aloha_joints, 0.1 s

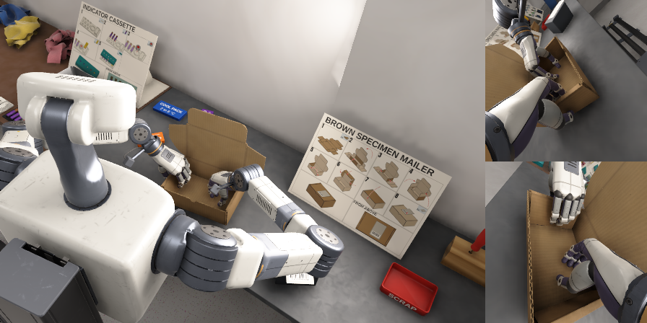R joints 50 36 -76 94 66 -44 -1, 503 -45 17, -11 8 -99, 56 83 1, 26, tips 16 25 124, 21 68 125, 4 66 124, -12 69 121, -28 72 110. L joints 49 44 -72 95 87 -50 -54, 495 111 31, 10 -2 -99, -1 100 -3, 21, tips 15 -32 123, 21 -68 125, 4 -68 125, -12 -67 121, -28 -68 109. Torso joints 767. Base. Camera -289 -400 1134, 64 23 -73, 39 -92 6
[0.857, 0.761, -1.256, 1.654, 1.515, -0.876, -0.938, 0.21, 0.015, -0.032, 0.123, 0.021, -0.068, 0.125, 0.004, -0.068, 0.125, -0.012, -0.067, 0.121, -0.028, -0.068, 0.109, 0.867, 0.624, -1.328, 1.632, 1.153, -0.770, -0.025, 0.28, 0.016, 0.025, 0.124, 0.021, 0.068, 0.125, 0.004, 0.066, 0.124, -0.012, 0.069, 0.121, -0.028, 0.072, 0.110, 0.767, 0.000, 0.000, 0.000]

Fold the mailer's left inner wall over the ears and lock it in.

[0.851, 0.770, -1.251, 1.629, 1.599, -0.858, -1.029, 0.04, 0.017, -0.055, 0.114, 0.021, -0.052, 0.120, 0.005, -0.060, 0.122, -0.012, -0.066, 0.121, -0.028, -0.065, 0.109, 0.852, 0.617, -1.336, 1.601, 1.169, -0.752, -0.055, 0.28, 0.015, 0.026, 0.124, 0.021, 0.068, 0.125, 0.004, 0.068, 0.125, -0.012, 0.070, 0.121, -0.028, 0.072, 0.110, 0.767, 0.000, 0.000, 0.000]
